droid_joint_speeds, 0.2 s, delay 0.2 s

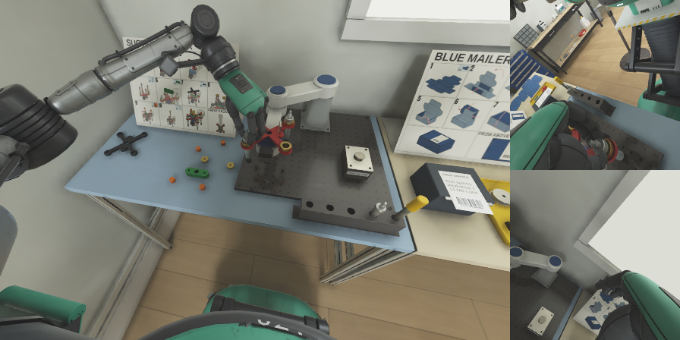R joints 117 45 -53 94 78 -114 42, 478 -213 498, 0 -1 -100, 100 0 0, 96, tips 15 -12 123, 21 106 124, 4 106 125, -13 107 122, -28 104 102. L joints 84 42 -70 87 117 -90 -74, 471 109 170, -1 -3 -100, 51 86 -3, 13, tips 15 -33 124, 24 -63 125, 6 -60 125, -10 -42 56, -22 -42 51. Torso joints 232. Base. Head 11 45. Camera 138 16 482, 59 14 -80, 19 -98 -3

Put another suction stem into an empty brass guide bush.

[0.00, 0.00, 0.00, 0.00, 0.00, 0.00, 0.00, 0.00, 0.000, 0.000, 0.000, 0.000, 0.000, 0.000, 0.000, 0.000, 0.000, 0.000, 0.000, 0.000, 0.000, 0.000, 0.000, 0.01, 0.00, 0.01, 0.00, 0.01, -0.01, 0.01, 0.83, 0.000, 0.016, 0.003, 0.001, -0.008, 0.002, 0.000, -0.010, 0.002, 0.000, 0.000, 0.000, 0.000, 0.000, 0.000, 0.000, 0.000, 0.000, 0.00, 0.00, 0.00]
